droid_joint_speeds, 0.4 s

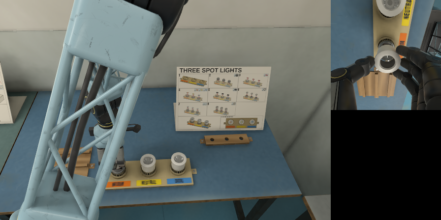R joints 48 31 45 138 -46 29 -145, 475 -61 127, -3 1 -100, -100 0 3, 53, tips 0 -36 175, 30 30 177, 0 41 178, -30 29 177. Torso joints 543. Base. Camera -16 -194 873, 69 -7 -72, -8 -100 2

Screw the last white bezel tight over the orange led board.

[-0.01, 0.01, -0.01, 0.00, -0.02, -0.01, 0.01, 0.75, 0.000, 0.000, 0.000, 0.000, 0.000, 0.000, 0.000, 0.000, 0.000, 0.000, 0.000, 0.000, 0.000, 0.000, 0.000, 0.000]
